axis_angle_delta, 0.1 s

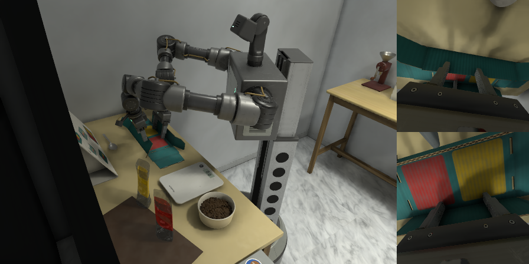R 473 -96 16, 20 11 -97, 49 -87 0, 90. L 543 -2 58, -15 -19 -97, 48 -87 9, 60. Base. Camera 340 1149 808, -5 -84 -54, -100 4 3

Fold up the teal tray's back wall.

right position: 0.2 0.0 -1.2; rotation: 0.15 -0.03 -0.99 0.9
left position: 0.5 3.2 2.4; rotation: 0.00 0.83 0.56 3.2
base: 0.0 0.0 0.0
